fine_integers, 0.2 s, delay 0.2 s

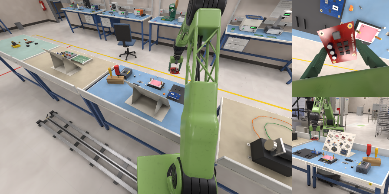R 925 -161 234, 0 0 -100, 4 100 -1, 87. Base. Camera 19 189 852, 67 -5 -74, -8 -100 0
92455,-16077,23352,-576,-31370,79,8695,0,0,0

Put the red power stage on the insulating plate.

94092,-11792,23316,-9384,-29978,56,7778,0,-6,-1
